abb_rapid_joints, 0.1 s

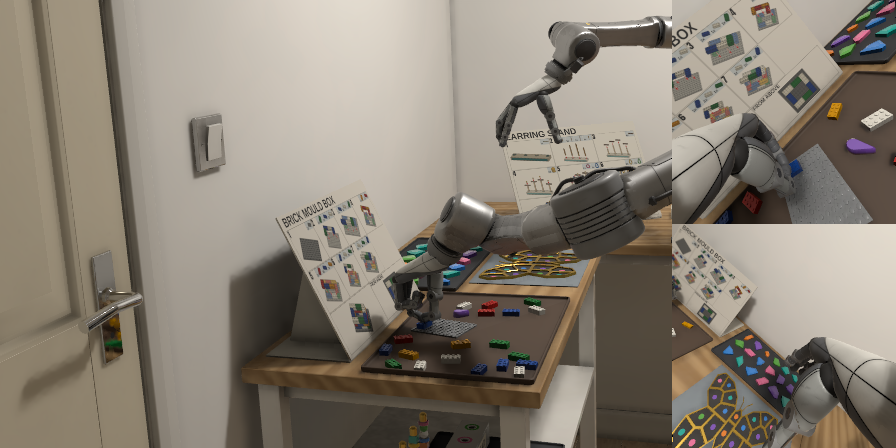R joints 35 103 -27 112 -92 58 -149, 526 -421 297, 0 0 -100, 100 0 0, 104, tips 9 -10 133, 25 112 135, 7 113 135, -11 113 131. L joints 60 38 -77 92 37 -52 58, 717 65 22, 0 0 -100, -92 39 0, 0, tips 19 -45 122, 20 -56 122, 7 -47 78, -11 -43 70. Torso joints 722. Camera 469 1637 528, 24 -95 -19, -97 -23 -6
T_ROB_R: MoveAbsJ [35.0,103.1,-27.4,112.2,-92.5,58.1,-149.4], vmax, fine, tool0;
T_ROB_R: g_MoveTo 103.7;
T_ROB_R: Set_thumb [8.8,-10.0,133.1];
T_ROB_R: Set_index [24.9,112.3,134.9];
T_ROB_R: Set_middle [6.5,112.7,135.3];
T_ROB_R: Set_ring [-11.4,113.1,131.3];
T_ROB_L: MoveAbsJ [60.0,37.8,-76.7,91.7,37.0,-52.3,57.7], vmax, fine, tool0;
T_ROB_L: g_MoveTo 0.0;
T_ROB_L: Set_thumb [18.9,-45.3,121.6];
T_ROB_L: Set_index [20.0,-56.4,122.2];
T_ROB_L: Set_middle [6.7,-47.0,77.9];
T_ROB_L: Set_ring [-10.6,-43.5,69.5];
Set_torso [721.7];

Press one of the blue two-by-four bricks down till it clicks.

T_ROB_R: MoveAbsJ [35.3,102.5,-27.5,111.9,-92.7,58.6,-149.6], vmax, fine, tool0;
T_ROB_L: MoveAbsJ [58.9,36.7,-77.0,89.7,36.3,-51.0,57.4], vmax, fine, tool0;
T_ROB_L: Set_thumb [19.9,-56.4,117.6];
T_ROB_L: Set_index [22.0,-46.4,118.2];
T_ROB_L: Set_middle [6.8,-47.0,74.9];
T_ROB_L: Set_ring [-10.6,-43.5,66.5];
